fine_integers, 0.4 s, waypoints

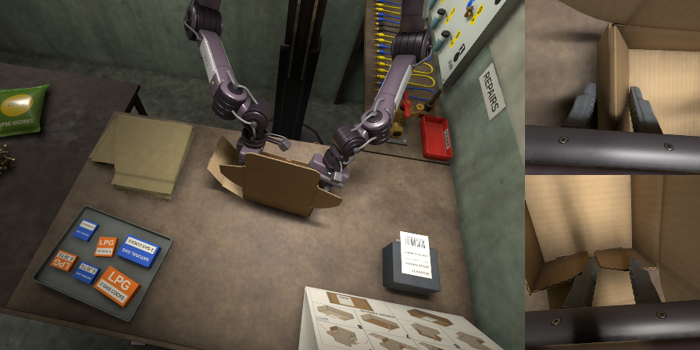R 540 -81 83, 24 -2 -97, 96 -11 25, 36. L 555 114 45, 36 -26 -90, -21 -96 20, 37. Base. Camera 969 8 857, -48 -6 -87, -18 98 3
53954,-8105,8258,21962,19679,2479,3630,55509,11432,4521,28380,-2434,5713,3651,0,0,0

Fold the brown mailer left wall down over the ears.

53767,-8201,7606,22061,19688,2367,3650,55457,11672,4134,30278,-1910,6632,795,2,8,4
